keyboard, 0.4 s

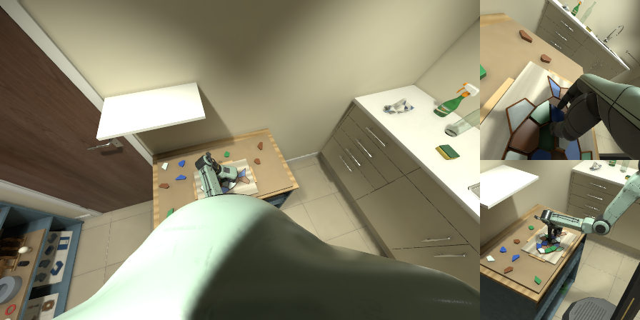R -62 931 440, 0 100 0, 100 0 8, 21, tips 19 28 149, 20 82 150, 8 54 76, -13 52 67. Base. Camera 986, 0 85 53, 100 0 0

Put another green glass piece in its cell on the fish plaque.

> a2 r25 w12 q6 z6 thumb 0 -4 0 index -1 5 0 middle 0 -2 8 ring 0 -1 5
